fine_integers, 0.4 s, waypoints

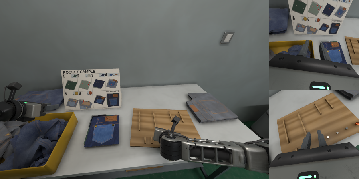R 404 -230 882, 66 -34 -67, -46 -89 0, 24. L 539 310 1026, 74 -27 -61, -34 -94 0, 36. Base. Camera 127 -16 1361, 81 -15 -57, -18 -98 0
40367,-22983,88227,26273,-6477,11680,2354,53893,30986,102603,26516,-4680,13016,3594,0,0,0

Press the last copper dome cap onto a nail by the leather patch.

31972,-36562,87891,23062,-11570,10250,2354,53891,30991,102595,26524,-4676,13014,3594,1,0,-1
